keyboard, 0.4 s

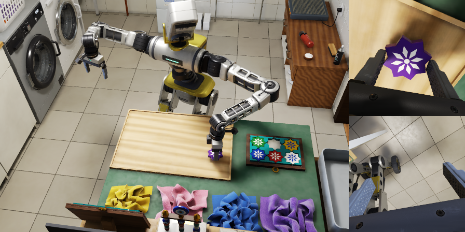R -461 1218 1502, 0 100 0, -87 0 49, 110. L 152 1362 1058, 0 100 0, -3 0 -100, 67. Base. Camera 1413, -2 72 69, 100 3 0

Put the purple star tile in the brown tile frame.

L> d58 r23 w13 e7 x21
